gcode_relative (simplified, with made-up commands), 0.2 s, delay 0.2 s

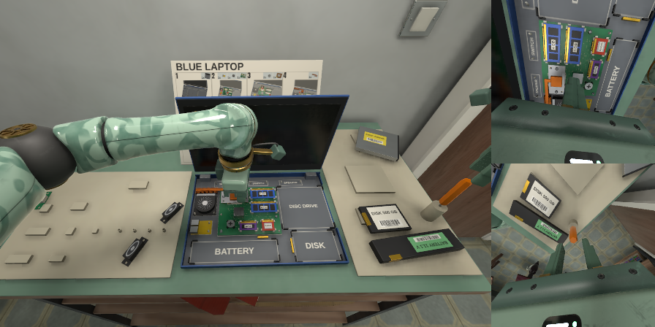R 423 -474 181, 0 0 -100, 84 -55 0, 34. L 448 5 68, -4 -6 -100, -99 11 3, 0. Base. Head -1 47. Camera 151 -2 509, 68 -1 -74, -1 -100 0

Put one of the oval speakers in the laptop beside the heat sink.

T2 G91 G1 X-1.8 Y52.2 Z-1.1 A-5.4 B0.9 C-9.1 S60.4
